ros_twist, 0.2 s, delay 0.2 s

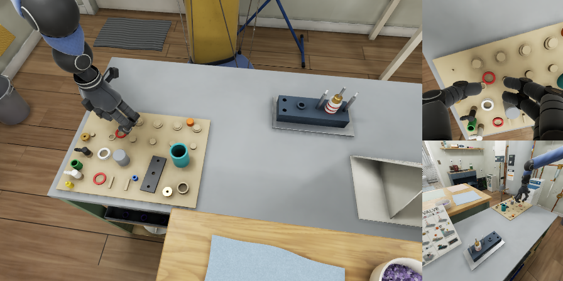R 736 -538 75, 0 1 -100, 67 74 1, 38, tips 0 -31 158, 15 29 160, -15 29 161. Base. Camera 1214 -357 704, -47 11 -88, 26 96 -2

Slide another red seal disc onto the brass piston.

twist: {linear: {x: -0.001, y: -0.004, z: -0.027}, angular: {x: -0.02, y: 0.00, z: -0.02}}
gripper: {position: 0.037}
thumb: {thumb_x: 0.000, thumb_y: 0.000, thumb_z: 0.000}
index: {index_x: 0.000, index_y: 0.000, index_z: 0.000}
middle: {middle_x: 0.000, middle_y: 0.000, middle_z: 0.000}
cmd_vel: {linear: {x: 0.000, y: 0.000}, angular: {z: 0.00}}
